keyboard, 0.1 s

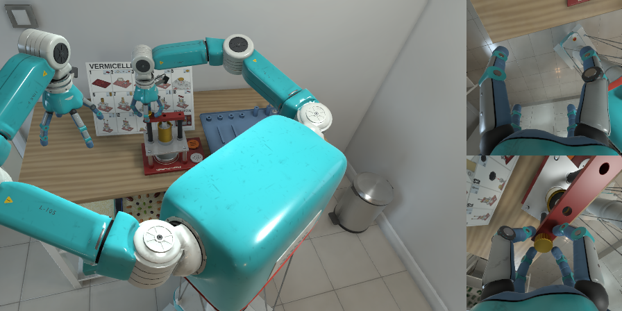R -218 731 842, -1 100 -1, 10 0 -99, 39, tips 0 -26 122, 27 0 123, 0 27 123, -27 0 123. L -338 564 571, 0 100 0, 67 0 74, 126, tips 0 73 123, 73 0 123, 0 -73 123, -73 0 123. Base. Camera 973, 9 73 68, 99 -12 0

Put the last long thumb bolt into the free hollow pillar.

R> d1 r10 q3 thumb 0 -1 0
